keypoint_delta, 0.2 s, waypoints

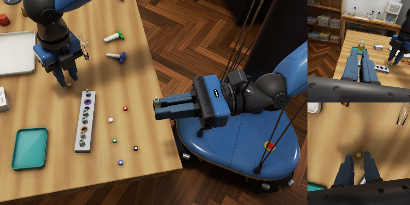R -195 587 476, 0 100 1, 77 -1 63, 24. L 36 463 304, -98 9 -15, -15 0 99, 11. Camera 622, 4 82 57, 100 -5 0

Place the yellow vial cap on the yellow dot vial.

R501506500498500500498501499 L500500499502500492499500512
